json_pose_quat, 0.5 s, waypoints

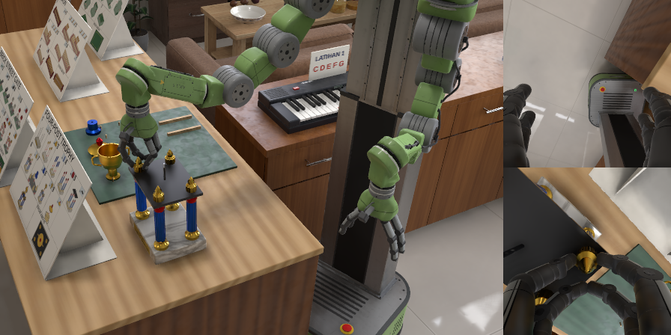R 600 -348 974, 0 0 -100, 37 -93 0, 21, tips 18 -19 146, 18 18 146, -18 6 142, -18 -6 142. L 384 251 901, 0 0 -100, 0 -100 0, 126, tips 18 74 147, 18 -74 147, -18 -74 147, -18 74 147. Base. Camera 1532 731 1956, -65 -49 -58, -63 78 4
{"right": {"position": [0.600, -0.348, 0.974], "rotation": [0.001, -0.982, -0.188, -0.001], "gripper": 0.021, "thumb": [0.018, -0.019, 0.146], "index": [0.018, 0.018, 0.146], "middle": [-0.018, 0.006, 0.142], "ring": [-0.018, -0.006, 0.142]}, "left": {"position": [0.384, 0.251, 0.901], "rotation": [0.000, -1.000, 0.000, 0.001], "gripper": 0.126, "thumb": [0.018, 0.074, 0.147], "index": [0.018, -0.074, 0.147], "middle": [-0.018, -0.074, 0.147], "ring": [-0.018, 0.074, 0.147]}, "base": [0.000, 0.000, 0.000]}

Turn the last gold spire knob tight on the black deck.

{"right": {"position": [0.599, -0.345, 0.974], "rotation": [0.001, -0.996, -0.089, -0.001], "gripper": 0.022, "thumb": [0.018, -0.020, 0.146], "index": [0.018, 0.019, 0.146], "middle": [-0.018, 0.007, 0.142], "ring": [-0.018, -0.007, 0.143]}, "left": {"position": [0.384, 0.252, 0.901]}}
